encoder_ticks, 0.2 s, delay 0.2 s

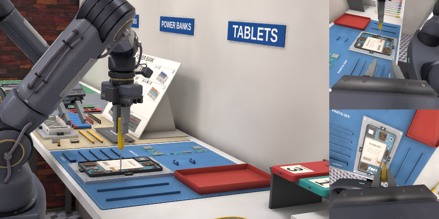R joints -1 34 48 101 -41 76 -140, 385 -21 986, 1 0 -100, 43 -91 1, 15. L joints 9 2 -18 128 36 62 51, 316 186 972, 15 -76 -63, -98 -19 0, 40. Torso joints 471. Base. Camera -86 -1355 1301, 40 90 -18, 92 -40 4
2039,2439,2600,3199,1587,2910,450,15,2151,2066,1839,3507,2458,2755,2628,40,471,0,0,2048

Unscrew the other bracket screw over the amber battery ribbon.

1942,2398,2460,3194,1655,2872,1021,0,2151,2066,1839,3507,2458,2755,2628,40,471,0,0,2048
